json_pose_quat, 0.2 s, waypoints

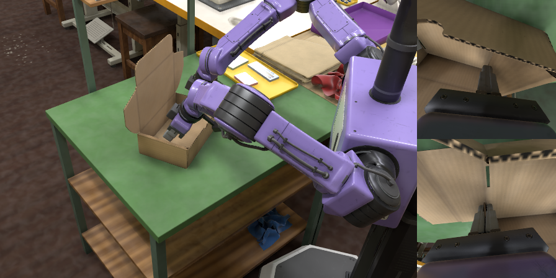R 567 -217 19, 35 -2 -94, 5 100 0, 7. L 577 -37 50, 52 -12 -85, 7 99 -9, 0. Base. Camera 226 894 884, 18 -74 -65, -96 -26 3
{"right": {"position": [0.567, -0.217, 0.019], "rotation": [0.176, 0.023, 0.984, -0.004], "gripper": 0.007}, "left": {"position": [0.577, -0.037, 0.050], "rotation": [0.271, 0.022, 0.961, -0.054], "gripper": 0.000}, "base": [0.000, 0.000, 0.000]}

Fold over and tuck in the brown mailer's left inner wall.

{"right": {"position": [0.568, -0.218, 0.014], "rotation": [0.155, 0.023, 0.988, -0.005], "gripper": 0.000}, "left": {"position": [0.578, -0.026, 0.031], "rotation": [0.317, 0.022, 0.946, -0.062]}}
